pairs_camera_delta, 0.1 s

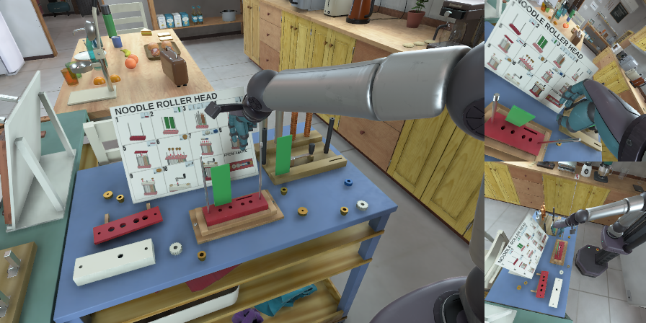R -6 -53 752, 0 72 69, -33 -65 68, 22, tips 15 28 124, 24 65 126, 6 66 125, -10 40 66, -21 39 60. Base. Camera 645, -3 -79 -61

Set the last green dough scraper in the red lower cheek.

position x=+51 y=-31 z=+28 rotation rx=-0.7 ry=+0.1 rz=-0.2 grip=+1 thumb thumb_x=+0 thumb_y=+0 thumb_z=+0 index index_x=+0 index_y=+0 index_z=+0 middle middle_x=+0 middle_y=+0 middle_z=+0 little little_x=-1 little_y=+0 little_z=-1 | base forward=+0 left=+0 turn_left=+0.0
